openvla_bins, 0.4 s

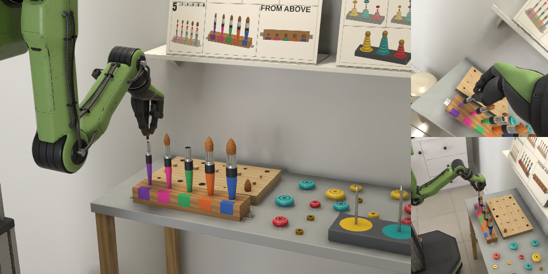R -147 -19 1711, 3 95 32, 37 -31 88, 1, tips 15 39 124, 24 54 125, 6 56 125, -10 43 56. Base. Camera 707, -3 -95 -31

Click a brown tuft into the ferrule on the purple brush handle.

128 132 129 128 128 128 0 128 128 128 128 128 128 128 128 128 128 128 128 128 128 128
